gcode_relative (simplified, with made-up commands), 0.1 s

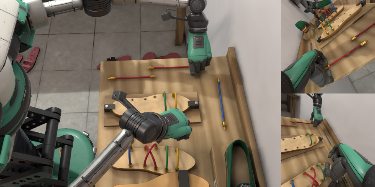R 561 -130 994, 0 -1 -100, 80 60 0, 7, tips 17 31 107, 18 64 108, 6 44 74, -10 40 67, -21 39 60. L 657 174 875, 0 0 -100, -3 100 0, 11, tips 17 -28 106, 18 -65 107, 7 -44 74, -10 -40 66, -21 -39 60. Base. Camera 511 -521 1813, -3 54 -84, 100 0 -3

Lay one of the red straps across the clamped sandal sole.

T1 G91 G1 X0.0 Y0.0 Z0.0 A0.0 B0.0 C0.0 S7.3
T2 G91 G1 X0.0 Y0.0 Z0.0 A0.0 B0.0 C0.0 S5.2
T2 M100 (thumb) -0.1 -2.4 -0.7
T2 M100 (index) 0.5 2.2 -0.7
T2 M100 (middle) 0.0 0.0 -1.5
T2 M100 (ring) 0.0 0.0 -1.0
T2 M100 (little) 0.5 0.0 -1.0
